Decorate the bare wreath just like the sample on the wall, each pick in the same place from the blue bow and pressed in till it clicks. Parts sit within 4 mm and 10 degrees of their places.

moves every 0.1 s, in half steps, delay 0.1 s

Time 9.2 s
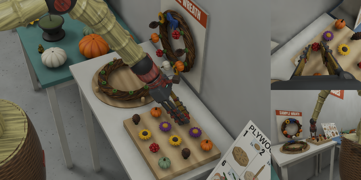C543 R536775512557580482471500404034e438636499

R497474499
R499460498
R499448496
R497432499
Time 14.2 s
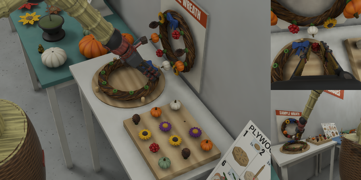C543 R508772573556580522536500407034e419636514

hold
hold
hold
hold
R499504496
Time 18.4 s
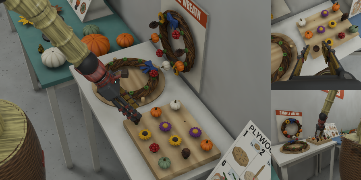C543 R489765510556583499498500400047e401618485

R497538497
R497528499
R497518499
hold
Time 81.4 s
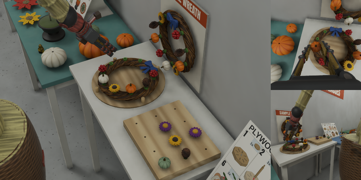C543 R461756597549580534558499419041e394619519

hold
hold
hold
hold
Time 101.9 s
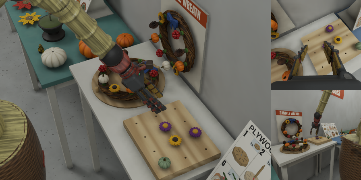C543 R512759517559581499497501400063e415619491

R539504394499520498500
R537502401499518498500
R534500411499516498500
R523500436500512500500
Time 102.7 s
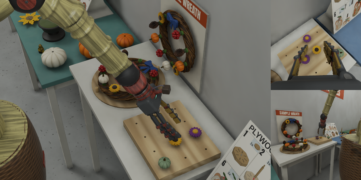C543 R525760485558581488478501403063e423622480

hold
hold
hold
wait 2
R497504497
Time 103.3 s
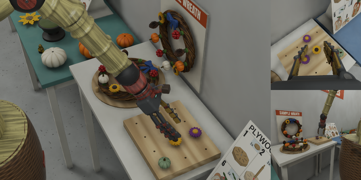C543 R525760486558580487477500403063e423622480

R494514496
R494530496500502500500
R494542496
R495548497
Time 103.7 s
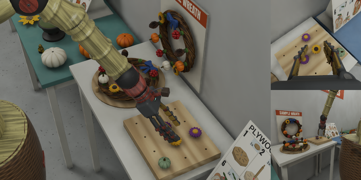C543 R524765485558580486477500403063e424624480

R495544497
R497532497
R497520497
hold
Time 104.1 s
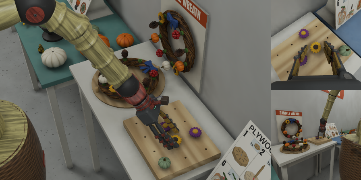C543 R524774485558580486476500403063e426632481

R497500499
hold
R497498499500500500460
R499498498500500500460
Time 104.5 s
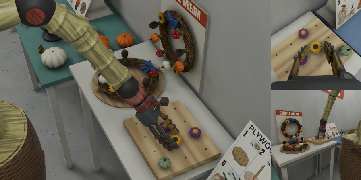C543 R524775485558580486476500403063e426633481

R499498498500500500460
hold
hold
R497496497502500499460
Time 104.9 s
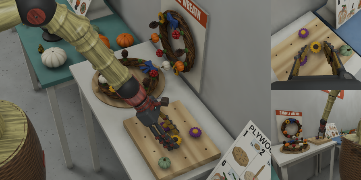C543 R524775485558580486476500403058e426633481

R497496497502500499460
R497496497500500500460
R497498499500500500490
R499498498500500500490
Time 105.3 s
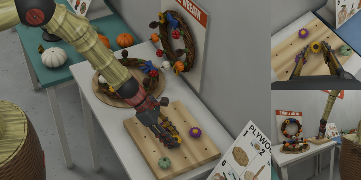C543 R524775485558580486476500403045e426633481

R499494498500500500490
R497486497
R497474499
R499460498
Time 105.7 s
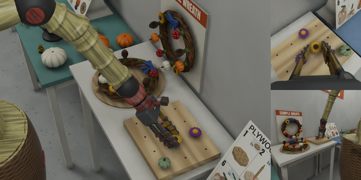C543 R524773485558580486477500403045e426633481

R499448498
R499432498
R497420505
R493426523500498500500
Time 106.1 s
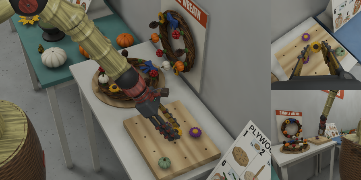C543 R524762486558580486477500403045e423625480

R488444546500496500500
R480470574500494500500
R474488595500492500500
R469496605500492500500
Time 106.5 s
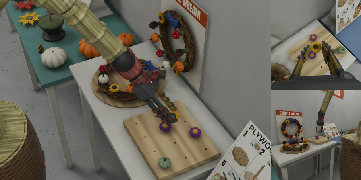C543 R521752497558580488479500402045e419615484

R467494606500490500500
R469494605500490500500
R469496605502490499500
R471496604503490501500
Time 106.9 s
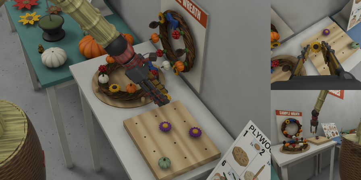C543 R515752520559580491486500401045e417615494

R469496605503490501500
R472494606500490500500
R469494605500490500500
R469494605502490499500
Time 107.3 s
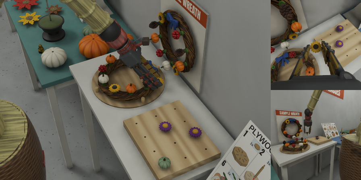C543 R509752543559580495492499400045e415616504

R469494605502490499500
R469496605502490499500
R472494606502490499500
R471494604501492502500
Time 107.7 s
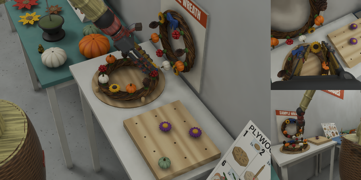C543 R503751565560580499499500400045e413618515

R469494605501492502500
R469494605502490499500
R470494600502490499500
R476496586502490499500
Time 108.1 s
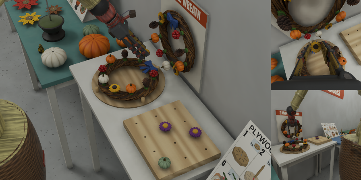C543 R498751585559580502504499400045e410622526

R480504568502492499500
R486520547502494499500
R489532531
R492534515
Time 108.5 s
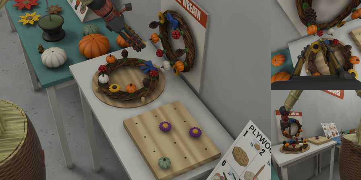C543 R494753601559580505509500400045e409626533

R495526504
R499512496
hold
hold
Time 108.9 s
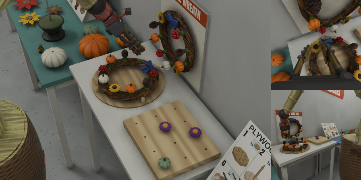C543 R493759603559580506510500400045e410631536

hold
R497496499
hold
hold
hold
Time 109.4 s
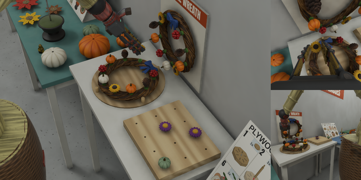C543 R493759603559580506509500400045e410631536

R499504496
R496514495
R496526495
R497532497
R497532497
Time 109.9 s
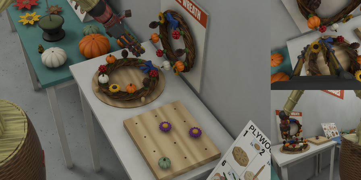C543 R493762603559580506510500400045e410633537

R497526497
R497520497
R499520496
R499522496
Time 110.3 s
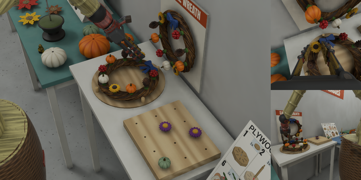C543 R493769603559580506509500400045e412637539

R499522496
R497520497
R497526497
R497518497
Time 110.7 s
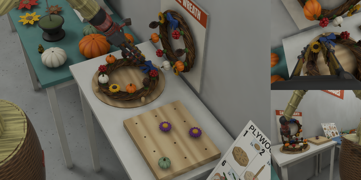C543 R493772603560580506509500400045e412640540

R497506497
R497496497
R497488497
R497486497
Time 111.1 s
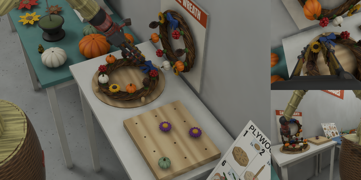C543 R493772603560580506509500400045e412640540

hold
hold
hold
hold
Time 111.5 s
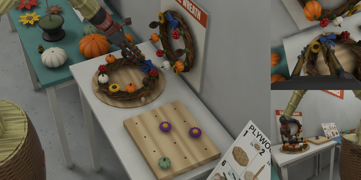C543 R493771603559580506510501400045e412638539

R499494496
R499496496
R499498496
R497502497498500501512
hold
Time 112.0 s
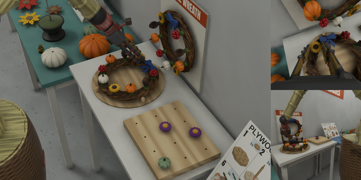C543 R493771603559580506509501400045e412638539

hold
hold
hold
hold
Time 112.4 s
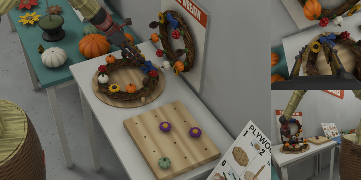C543 R493771603559580506509500400057e412638540

R499492498
R499480498
R497458497
R493430492
R481412481500498500500
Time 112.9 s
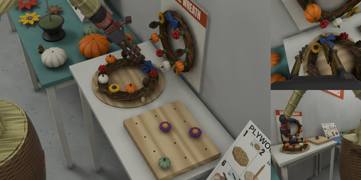C543 R493768603559580506510500400057e411636539

R460414461501490502500
R441426444499484503500
R429442431499484503500
R421456425497484505540
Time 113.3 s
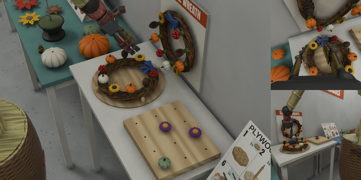C543 R486752596558581510516500401057e404621528

R418462424497482505540
R420462423497482505540
R419462421497482505540
R421462425497482505540
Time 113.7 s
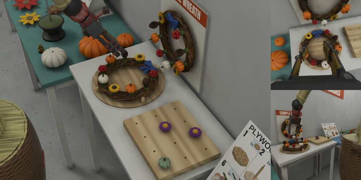C543 R471744583555582516527500404057e394608513

R424464430499482504540
R436470439499486504540
R453478454497490503540
R472488473497494503540
